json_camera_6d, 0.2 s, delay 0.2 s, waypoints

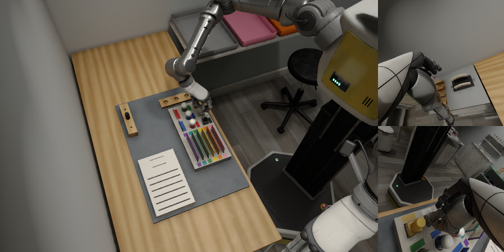R 54 -90 1352, 2 59 81, 87 38 -30, 27, tips 15 29 134, 26 73 136, 7 72 135, -10 43 71. L 230 225 575, 0 57 82, 81 -48 33, 104, tips 9 10 133, 25 -112 135, 7 -113 135, -11 -113 131. Base. Camera 1156, 0 -57 -82
{"right": {"position": [0.054, -0.090, 1.352], "rotation": [0.485, -0.711, 0.509, 0.874, 0.382, -0.299], "gripper": 0.027, "thumb": [0.015, 0.029, 0.134], "index": [0.026, 0.073, 0.136], "middle": [0.007, 0.072, 0.135], "ring": [-0.010, 0.043, 0.071]}, "left": {"position": [0.230, 0.225, 0.575], "rotation": [-0.588, -0.666, 0.458, 0.809, -0.484, 0.335], "gripper": 0.104, "thumb": [0.009, 0.010, 0.133], "index": [0.025, -0.112, 0.135], "middle": [0.007, -0.113, 0.135], "ring": [-0.011, -0.113, 0.131]}, "base": [0.000, 0.000, 0.000]}

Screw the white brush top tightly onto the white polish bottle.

{"right": {"position": [0.054, -0.089, 1.351], "rotation": [-0.334, -0.772, 0.541, 0.942, -0.292, 0.166], "gripper": 0.027, "thumb": [0.015, 0.029, 0.134], "index": [0.025, 0.073, 0.135], "middle": [0.007, 0.073, 0.135], "ring": [-0.010, 0.043, 0.071]}, "left": {"position": [0.231, 0.224, 0.575], "rotation": [-0.588, -0.667, 0.457, 0.809, -0.483, 0.336], "gripper": 0.104, "thumb": [0.009, 0.010, 0.133], "index": [0.025, -0.112, 0.135], "middle": [0.007, -0.113, 0.135], "ring": [-0.011, -0.113, 0.131]}, "base": [0.000, 0.000, 0.000]}
